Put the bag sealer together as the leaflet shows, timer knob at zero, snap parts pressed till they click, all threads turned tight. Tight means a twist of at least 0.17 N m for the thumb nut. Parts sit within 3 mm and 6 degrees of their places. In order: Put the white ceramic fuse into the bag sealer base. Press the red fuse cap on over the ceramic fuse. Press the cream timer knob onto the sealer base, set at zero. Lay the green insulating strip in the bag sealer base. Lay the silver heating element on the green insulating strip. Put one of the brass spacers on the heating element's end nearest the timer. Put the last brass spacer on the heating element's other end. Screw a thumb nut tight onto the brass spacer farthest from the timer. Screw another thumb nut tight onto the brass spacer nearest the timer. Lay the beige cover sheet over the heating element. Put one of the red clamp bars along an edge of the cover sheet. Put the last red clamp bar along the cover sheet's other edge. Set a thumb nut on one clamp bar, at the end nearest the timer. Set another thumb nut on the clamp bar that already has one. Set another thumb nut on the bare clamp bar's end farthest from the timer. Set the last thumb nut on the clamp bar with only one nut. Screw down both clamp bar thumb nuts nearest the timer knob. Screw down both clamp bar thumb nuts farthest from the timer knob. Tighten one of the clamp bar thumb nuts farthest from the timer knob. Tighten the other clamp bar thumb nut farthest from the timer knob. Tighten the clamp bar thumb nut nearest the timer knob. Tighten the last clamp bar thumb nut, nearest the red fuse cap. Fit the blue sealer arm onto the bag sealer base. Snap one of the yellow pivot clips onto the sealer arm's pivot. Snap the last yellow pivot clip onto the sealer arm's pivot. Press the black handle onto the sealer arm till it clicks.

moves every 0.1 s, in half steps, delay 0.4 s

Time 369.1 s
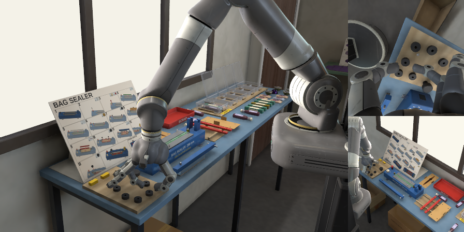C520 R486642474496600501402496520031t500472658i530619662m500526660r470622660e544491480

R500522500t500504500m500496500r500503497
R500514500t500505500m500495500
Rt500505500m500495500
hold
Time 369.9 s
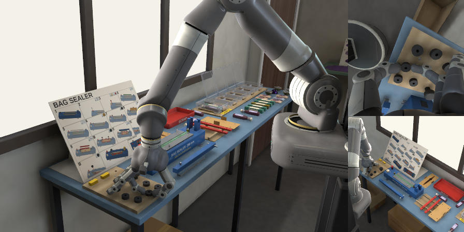C520 R486648473496600501402496520022t500476658i530619662m500521660r470621660e541495479

Rt500513495i500495504m500480490r500493505
R501498502t500510497i500496503m500484493r500495504
R503490501t500508497i500496503m500486494r500495503
R500476500t500506497m500489495r500494504
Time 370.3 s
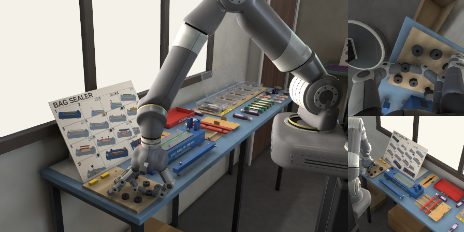C520 R486648473496600501402496520017t500478656i530614666m500518658r470615665e541495479

R499454498t500504498i500497502m500492497r500495503
R500440500t500503499m500494498r500494504
R500448500t500502499m500496498
R500466500t500501500i500501499m500497499r500498501
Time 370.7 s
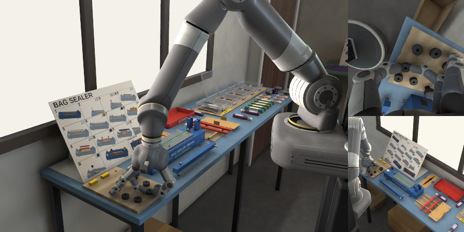C520 R487646473496600501402496520017t500478657i530610669m500518659r470610669e542494480

R498486501i500503498m500498499r500504497
Rt500501500i500504497m500498499r500507495
R500500500i500505497r500505496
Ri500505496m500498499r500504497
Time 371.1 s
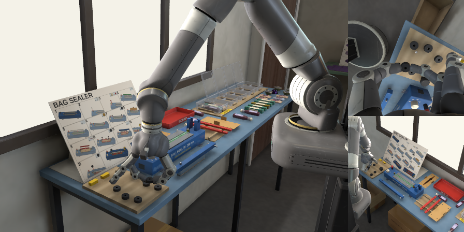C520 R486635473496600501402496520019t500477657i530608670m500519660r470604673e548488480

R500496500t500502499i500503498
R500484500t500503499i500501499m500496499r500501499
R500468504i500499501m500495498r500498501
R507442522r500496503
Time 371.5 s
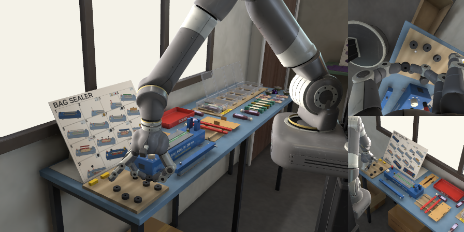C520 R486634473496600501402496520020t500476658i530613667m500519660r470609669e549487481

R514428545500502500500i500497502r500495503
R526450578500506500500i500499500m500496498
R534484606499510498500t500502499i500501499r500499501
R534502618499510498500i500499500m500497499r500502499
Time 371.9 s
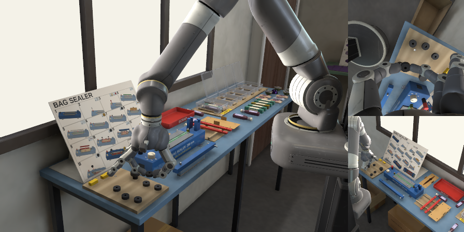C520 R487629474496600501402496520019t500477658i530614666m500519660r470609668e552485481

R535506620500508500500r500504498
R537508619502508499500r500504497
R537508619502510499500r500504497
R535508620500510500500i500502499r500504497
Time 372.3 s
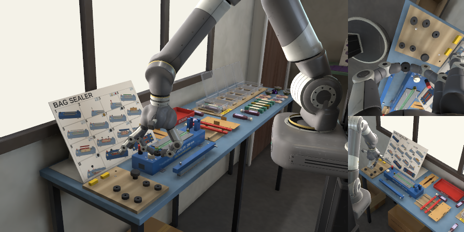C520 R492620493496600501403496525019t500477658i530613666m500519660r470606671e561478488

R537506619500508500500t500501499i500503498m500498499r500504498
R537506619502508499500i500503498r500504498
R536508617502510499500i500503498r500503498
R536508617502510499500t500502499i500501499m500497498r500501499
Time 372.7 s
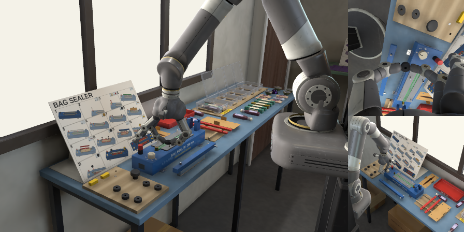C520 R500622519496600501405496531019t500477658i530610668m500519660r470610668e564478498

R537508619500510500500t500503499i500498501m500496498
R537506619500508500500i500495503m500495498r500496503
R536508617502508499500t500504499i500493505r500493504
R533510609503508501500i500493505m500495498r500492505
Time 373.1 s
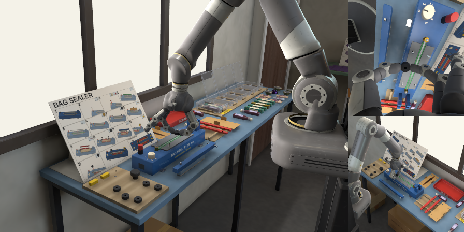C520 R509624545497600501407496538020t500476658i530614665m500519660r470615665e565479509

R528514593501508502500t500503499i500492505r500493504
R518522555i500495503r500493504
R507528519t500502499i500498501m500496499r500496502
R500520500i500502499r500501500
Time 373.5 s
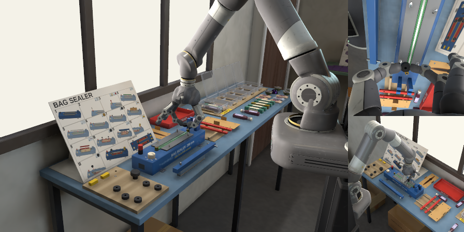C520 R517625571497600501410497543019t500477658i530609669m500519660r470610668e566483522

Ri500504497m500497499r500504498
Ri500506496r500506497
R500500500t500501500i500507496m500497499r500506496
Ri500507495m500498499r500507495
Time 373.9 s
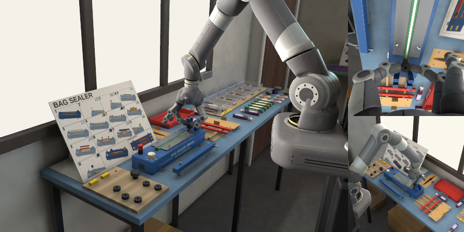C520 R520630582497600501411496546019t500477658i530603672m500519660r470603672e565488530

Ri500506496r500507495
Rt500501499i500506496r500506496
R500504500i500506496r500505496
R500510500r500503497
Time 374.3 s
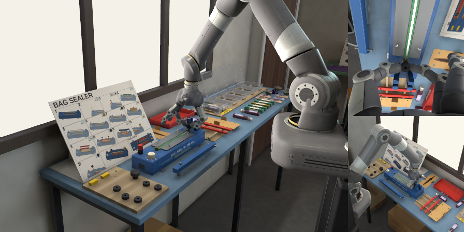C520 R520631582496600502411496546019t500477658i530611668m500519661r470610668e565488530

R500512500m500497499r500501499
R500510500t500502499i500499500m500496498r500499501
Rt500503499i500497502r500495504
Ri500495504m500496498r500493505
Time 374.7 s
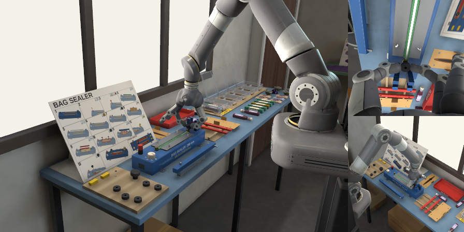C520 R520631582496600502411496546020t500476658i530618663m500520661r470617663e565488530

Rt500503499i500492505m500495498r500492505
R500502500i500492505m500494498r500492505
Ri500496503m500496498r500495503
R500504500499500498500t500501500i500503498m500499500r500501499
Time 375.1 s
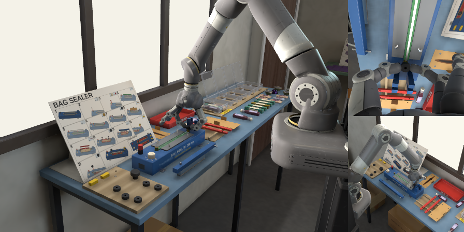C520 R520633582496600502411496546019t500477658i530616664m500519660r470615665e564489531

R501506497498500497500t500499500i500506497m500501500r500505497
R495508489499500498500t500497500m500502500
R494508480501500502500m500502500
R502502480
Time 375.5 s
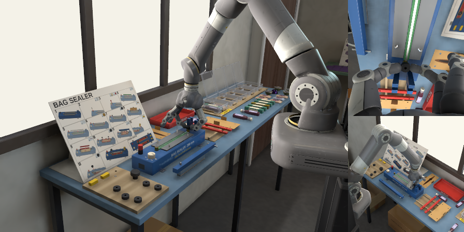C520 R520633582497600502411496546019t500477657i530610668m500519660r470607669e564489531

R511498491t500501500
R520500516t500501500
R521502537
R506500539
